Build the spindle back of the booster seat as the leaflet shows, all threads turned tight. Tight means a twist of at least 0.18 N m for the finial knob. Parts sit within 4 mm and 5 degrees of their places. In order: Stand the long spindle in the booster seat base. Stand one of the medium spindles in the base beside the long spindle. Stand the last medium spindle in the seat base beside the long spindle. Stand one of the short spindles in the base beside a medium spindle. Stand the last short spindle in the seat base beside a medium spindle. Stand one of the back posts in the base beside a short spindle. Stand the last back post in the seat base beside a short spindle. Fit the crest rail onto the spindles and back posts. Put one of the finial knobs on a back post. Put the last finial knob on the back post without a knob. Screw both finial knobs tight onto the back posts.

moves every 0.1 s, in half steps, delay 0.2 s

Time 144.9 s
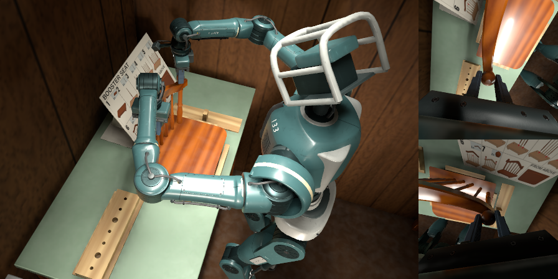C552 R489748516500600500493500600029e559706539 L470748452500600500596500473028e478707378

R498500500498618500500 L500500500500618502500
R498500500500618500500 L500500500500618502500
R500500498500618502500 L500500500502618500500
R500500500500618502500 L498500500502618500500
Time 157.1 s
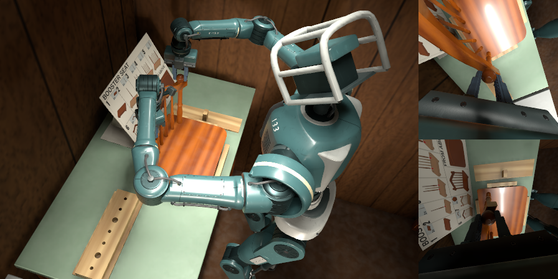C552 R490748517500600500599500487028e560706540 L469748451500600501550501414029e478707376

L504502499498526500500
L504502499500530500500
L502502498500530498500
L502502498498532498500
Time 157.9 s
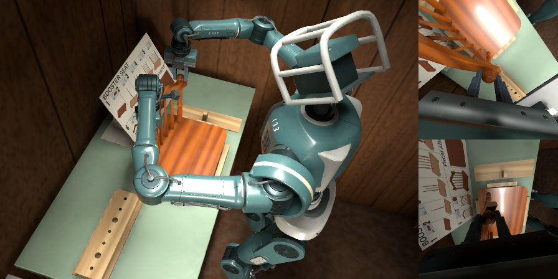C552 R490748517500600501599500487028e560706540 L469748451500600501523501403028e478707377

L505502497498520500500
L505502497498534500500
L505502497498538500500
L503502496498536498500
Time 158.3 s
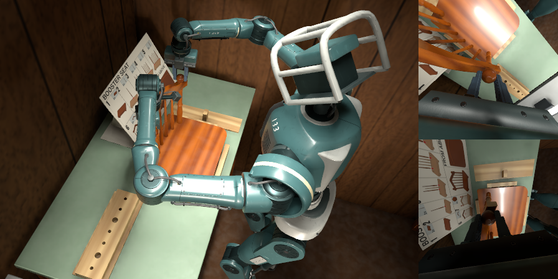C552 R490748517500600501599501487028e560706540 L469748451499600501516501401029e478707377

L503502494498524498500
L503502494498512500500
hold
hold
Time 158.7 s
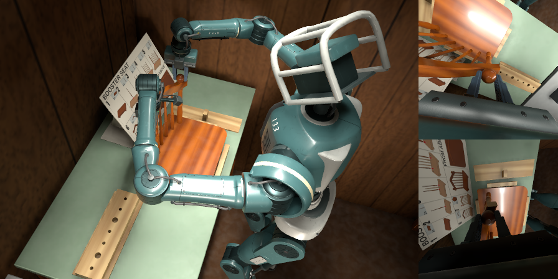C552 R490748517500600501599501487028e560706540 L470748451500600501495501400029e478707377

L503502494498512500500
L503502494498524500500
L501502494498528500500
L501502494498528500500
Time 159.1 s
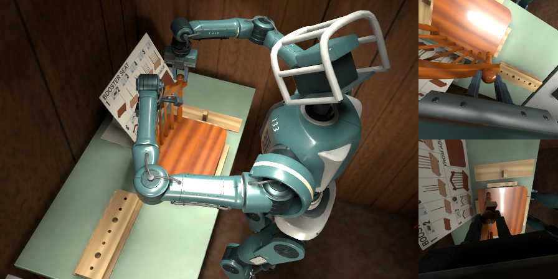C552 R490748517500600501599501487028e560706540 L470748451500600501490501400029e478707377

L501502494498528500500
L499502494498526500500
L499500494498518500500
hold
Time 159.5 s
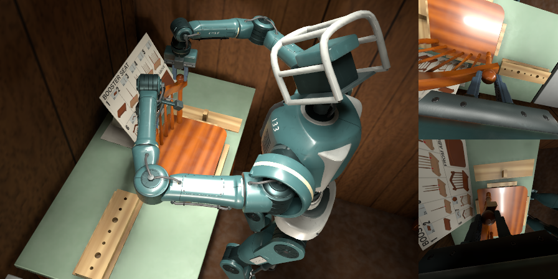C552 R490748517500600501599500487028e560706540 L470748452500600501471501404028e478707377

L501500492498506500500
hold
R500500498500500500500 L500500498500500500500
hold
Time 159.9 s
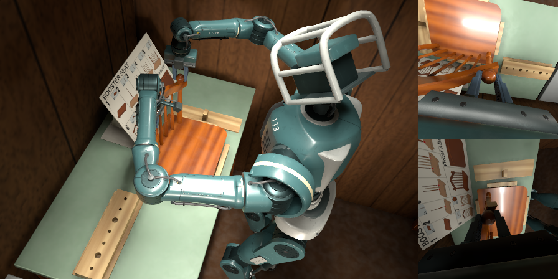C552 R489748517500600501599500486028e560706540 L470748452500600501465501406028e478707377

hold
hold
R500500500 L500500500
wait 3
R500500500500500500518 L500500500500500500518
hold
hold
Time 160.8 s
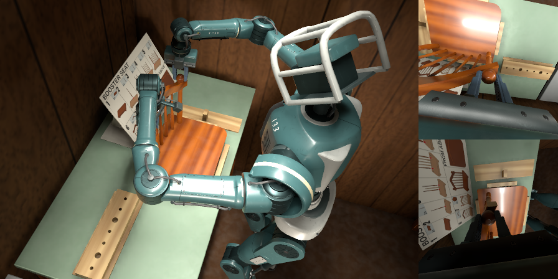C552 R490748517500600501599500486028e560706540 L470748452500600501465501406028e478707377

hold
hold
hold
R500470500502496502500 L501476496498504500500
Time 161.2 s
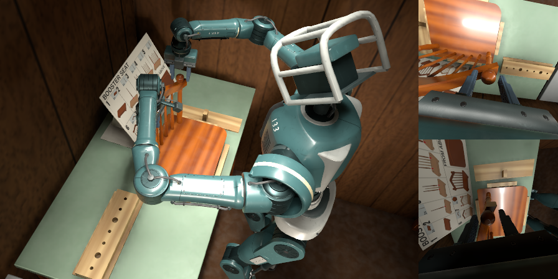C552 R490748517500600501599500486046e560706540 L470748452500600501465501406046e478707377

R498438502503484507500 L501452494500498500500e501466496
R499428506513452521500 L501448496505464505500e502454486
R500434512524422535500 L498458498512430510500e502466478
R505442519536410537500 L498466500518410511500e503480474
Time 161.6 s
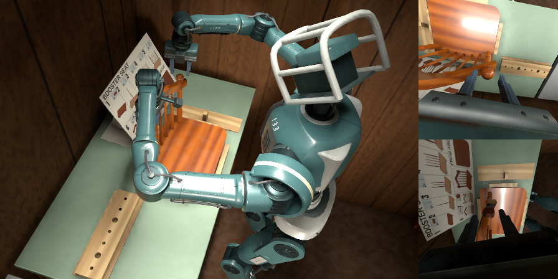C552 R489740517495600502600505497046e560703540 L470742451499600501468501405046e478704377

R506446521545410534500 L496468499525402510500
R507450519551412531500 L497474493527400507500
R505444517556418528500 L497472491532400506500
R509448516551436521500 L499476492536400502500
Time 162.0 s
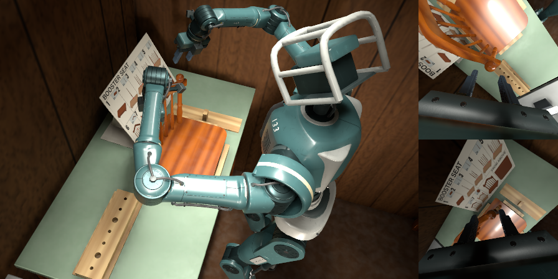C552 R490727521462591516575520563046e571699546 L469734451486598512534516407046e479698371

R510458514540456513500 L499476492539402499500
R505476509523476508500 L499476494543404495500
L497476493546406494500
L497474493550406491500
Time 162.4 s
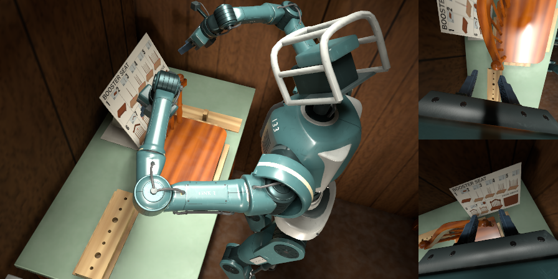C552 R492717525441577525539501592046e583697551 L469729449472593523586535462046e480697364

L499472494553408487500
L499470492556412483500
L500468490558420484500
R500500500 L500470490549436486500
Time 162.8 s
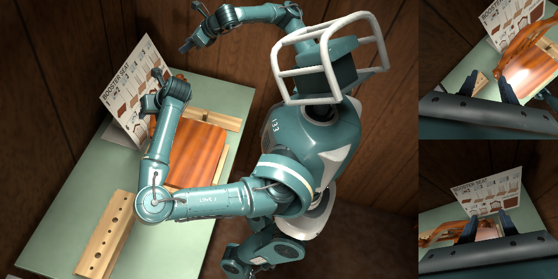C552 R492717525440576524538500592046e584698551 L469723447459585533588527539046e480698358

L501476492537454488500
L501488496519474493500
hold
L500500500
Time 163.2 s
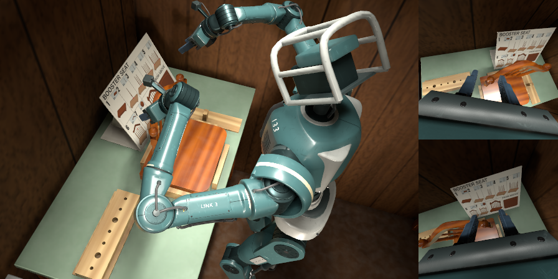C552 R492717525440576524538500592046e584698551 L469717445450577541563500578046e481700354

hold
hold
hold
hold
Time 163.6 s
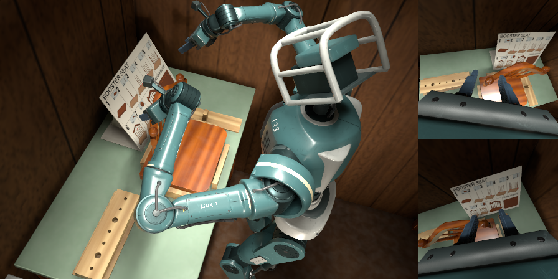C552 R492717525440576524538500592046e584698551 L469716445450577540562500578046e481700353

hold
hold
hold
hold
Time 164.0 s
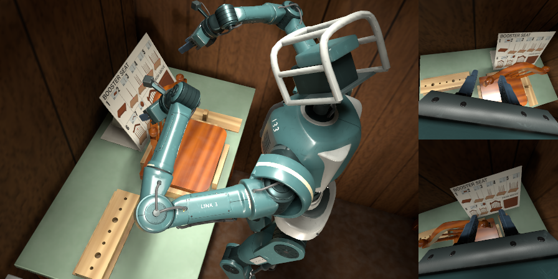C552 R492717525440576524538500592046e584698551 L469716445450577540562500578046e481700353

done
